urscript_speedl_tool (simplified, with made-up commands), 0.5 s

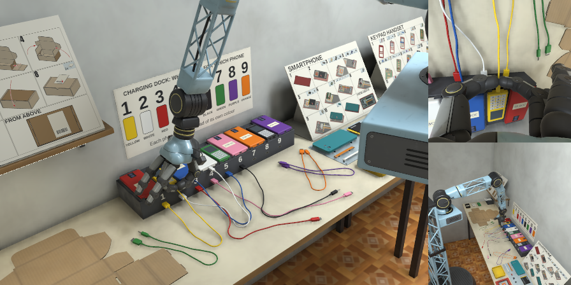R -175 748 1081, -23 97 -12, -75 -26 -60, 0, tips 0 -13 158, 30 110 168, 0 7 161, -30 110 168. Base. Camera 822, -4 48 88, 100 8 0

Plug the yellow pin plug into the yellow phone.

speedl(in_tool([0.020, 0.002, 0.002, 0.00, 0.00, 0.00]), a=5)
rq_move(255)
set_thumb([0.000, 0.006, -0.004])
set_index([0.000, -0.011, 0.005])
set_middle([0.000, -0.008, -0.006])
set_ring([0.000, -0.010, 0.005])
set_base([0.001, 0.000, -0.002])
